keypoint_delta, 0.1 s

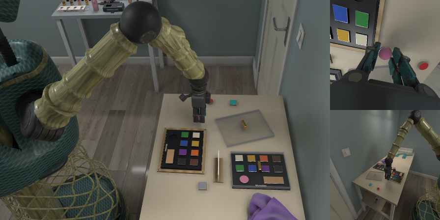R 60 1069 1053, 1 100 0, 20 0 98, 34. Base. Camera 1136, -6 69 72, 100 9 0

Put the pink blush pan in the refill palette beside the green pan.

R451502472496500505500501494 B500500500
